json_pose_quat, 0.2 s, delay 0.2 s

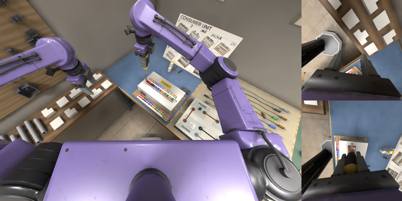R 530 27 224, 0 0 -100, 90 -43 0, 30. L 401 301 187, 1 0 -100, 100 -1 1, 56. Base. Head 0 64. Camera 112 0 618, 44 0 -90, -1 -100 0
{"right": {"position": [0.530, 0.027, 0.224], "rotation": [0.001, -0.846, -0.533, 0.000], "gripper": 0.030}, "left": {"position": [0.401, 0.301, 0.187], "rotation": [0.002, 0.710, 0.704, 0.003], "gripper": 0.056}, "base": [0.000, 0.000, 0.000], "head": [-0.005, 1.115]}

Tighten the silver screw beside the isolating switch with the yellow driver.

{"right": {"position": [0.531, 0.028, 0.219], "rotation": [0.002, -0.834, -0.552, -0.002], "gripper": 0.000}}
